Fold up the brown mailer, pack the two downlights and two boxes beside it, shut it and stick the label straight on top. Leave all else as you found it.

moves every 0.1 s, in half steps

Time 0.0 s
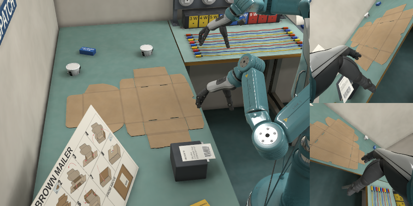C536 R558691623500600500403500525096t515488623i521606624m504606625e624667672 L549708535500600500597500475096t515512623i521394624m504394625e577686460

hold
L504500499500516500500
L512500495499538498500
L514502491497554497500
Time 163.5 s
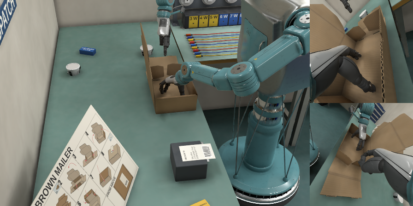C536 R505713661502600507479507403000t533578594i529610621m506541564e552651735 L514743600497600502568503427096t515512622i521394624m504394625e568672523

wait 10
R498502500
hold
hold
hold
hold
hold
hold
Lm500511503
hold
hold
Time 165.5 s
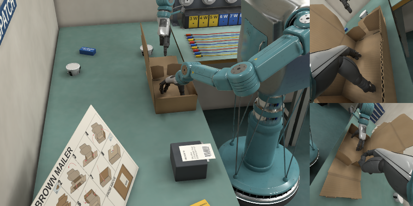C536 R505713661502600507479507402000t533578594i529610621m506541564e552652735 L514743600497600502568503427096t515512622i521394624m504394626e568672523

hold
Lm500510502
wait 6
Lm501510501
Lt500495501
hold
hold
hold
hold
hold
Lm500510503
hold
hold
hold
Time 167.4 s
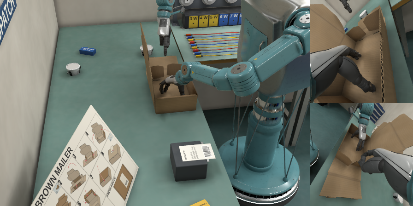C536 R505713661502600507479507402000t533578594i529610621m506541564e552652735 L514743600497600502568503427096t515512622i521394624m504394625e568672523

hold
hold
hold
hold
Lm501510502
hold
hold
hold
Lt500495501
hold
hold
hold
hold
hold
hold
hold
Lm500511502
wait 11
Lm501510503
hold
hold
hold
hold
Lm501510502
hold
hold
hold
Lm500510501
hold
hold
hold
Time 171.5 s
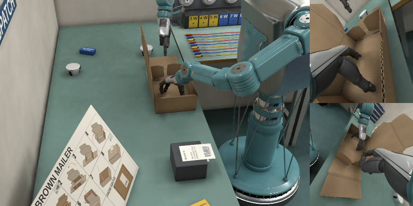C536 R505713661502600507479507402000t533578594i529610621m506541564e552652735 L514743600497600501568503427096t515512622i521394624m504393625e568672523

R503504503
R529512517500498500500
R552526533502496500500
R552552533 Lm500511503
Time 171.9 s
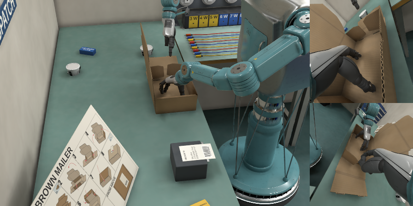C536 R513717665501600508480508402000t533578594i529610621m506541564e557651738 L514743600497600501568503427096t515512622i521394624m504393625e567672524

R536576521500498498500
R516586510502496499500
R500580498502494499500
R486550472500488500500
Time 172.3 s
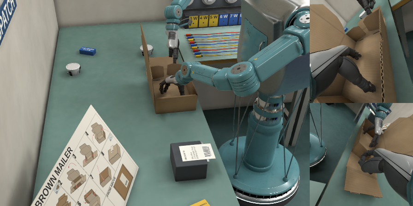C536 R516733666502600509484509402000t533578594i529610621m506541564e558655738 L514743600497600502568503427096t515512622i521394624m504394625e568672523

R476518445500480500500e446518458
R478500437500476500500 Lm501511502
R487498443500474500500
R498502450500472500500 Lt501495501
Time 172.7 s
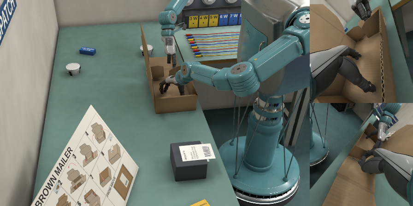C536 R513734654500600509502509400000t533578594i529610621m506541564e547659730 L514743600497600502568503427096t515512622i521394624m504394625e568672523

R507502452500472500500
R516502459500474500500
R522502466500474500500
R524504475500476500500
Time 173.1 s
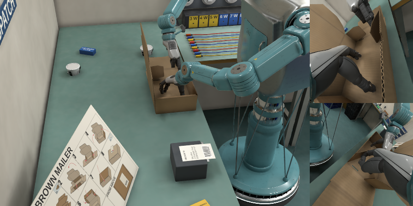C536 R516734646498600509522509403000t533578594i529609621m506541564e542661724 L514743600497600502568503427096t516512622i521394624m504394625e568672523

R523504483500482500500i500500501
R517504490500486500500 Lt500495501m500511503
R511502496500490498500i500501500
R507502498500494498500
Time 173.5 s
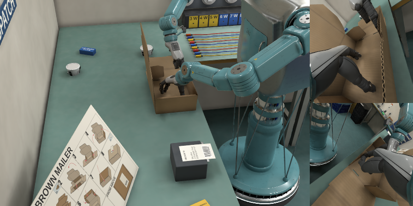C536 R519734644497600508530509405000t533578594i525607623m506541564e541662722 L514743600497600502568503427096t516512622i521394624m504394626e568672523

R504504499i503502499
hold
Ri504503499
Ri505503499 Lm500510502
hold
Ri506503498
hold
R501504502500500498500i507504498
R487502509500510498500i508506497
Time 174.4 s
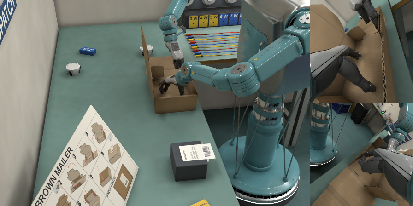C536 R519734644497600508530508405000t533578594i527607622m506541564e541662722 L514743600497600502568503427096t515512622i521394624m504394626e568672523

R473500520500522498500
R465498535500532500500i505504498
R466500549500536500500i503502499 Lm500510501
R479500561500538500500
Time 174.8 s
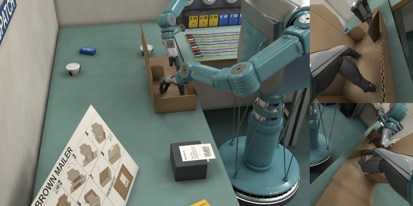C536 R513734651499600508509508401000t533578594i534613619m506541564e545661727 L514743600497600502568503427096t515512622i521394624m504394625e568672523

R494498567502538500500i496498501
R511492573502532500500i494497502 Lt500495501
R522486571500526500500 Lm501510502
R516490545500516500500
